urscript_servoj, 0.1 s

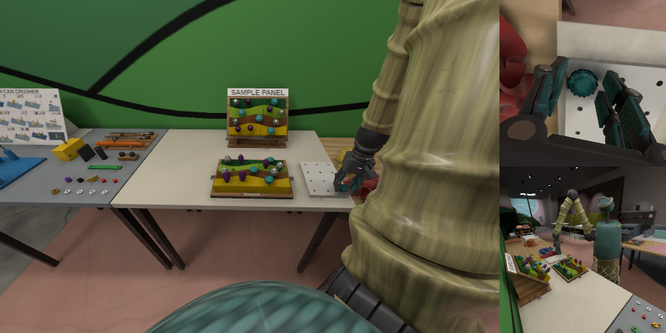R joints 161 11 -54 135 21 -27 -32, 342 -578 49, 0 0 -100, 66 75 0, 47. Torso joints 528. Base. Head -28 41. Camera 125 -40 535, 67 -35 -66, -47 -88 0
servoj([2.8018, 0.1884, -0.9346, 2.3557, 0.3711, -0.4627, -0.5565])
rq_move(148)
set_torso([0.528])
set_base([0.000, 0.000, 0.0000])
set_head([-0.4877, 0.7141])

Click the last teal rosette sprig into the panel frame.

servoj([2.8026, 0.1894, -0.9357, 2.3568, 0.3706, -0.4615, -0.5574])
rq_move(205)
set_base([0.000, 0.000, 0.0001])
set_head([-0.4865, 0.7138])
